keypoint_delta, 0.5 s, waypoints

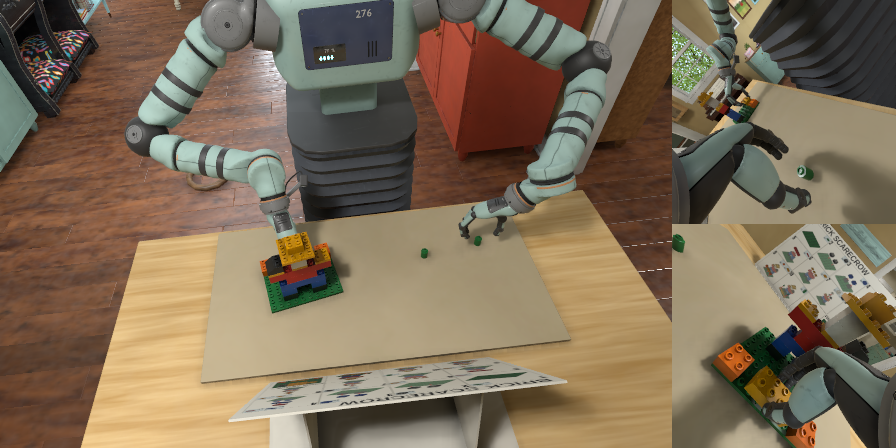R -153 770 600, 0 100 0, 29 0 -96, 26, tips 14 19 104, 18 57 105, 4 57 105. L 267 760 632, 0 100 0, 100 0 -7, 51, tips 12 -7 104, 17 -71 105, 3 -71 105. Base. Camera 1594, -6 75 66, 100 8 0

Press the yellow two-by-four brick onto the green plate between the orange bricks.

R500506499501499484494499513t501523493i499484495m500491497 L501500500503500499494499500t500500500i500499500m500501500 B500500500
